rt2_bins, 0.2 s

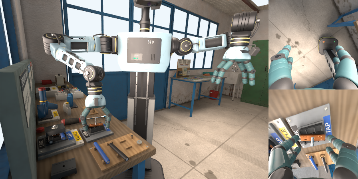R 407 -193 46, 16 6 -98, -39 92 0, 71, tips 19 -44 131, 19 44 131, -19 44 131, -19 -44 131. L 365 361 253, 0 0 -100, 0 -100 0, 112, tips 19 66 131, 19 -66 131, -19 -66 131, -19 66 131. Base. Camera 922 -12 327, -97 -4 -22, -5 100 3

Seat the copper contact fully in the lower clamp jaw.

0 128 128 128 128 128 128 136 128 138 128 128 119 128 128 119 128 128 138 128 128 128 128 128 128 128 0 128 128 128 128 128 128 128 128 128 128 128 128 128 128 128
